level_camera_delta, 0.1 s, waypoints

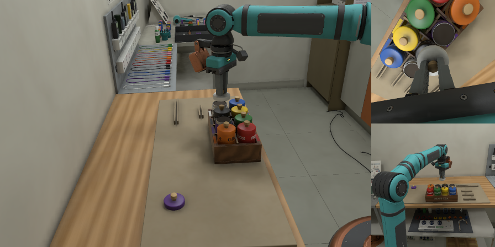R 96 418 1009, 0 100 -1, -60 -1 -80, 16. Camera 1466, -2 47 88, 100 5 0

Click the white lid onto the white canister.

R501510567501500500484
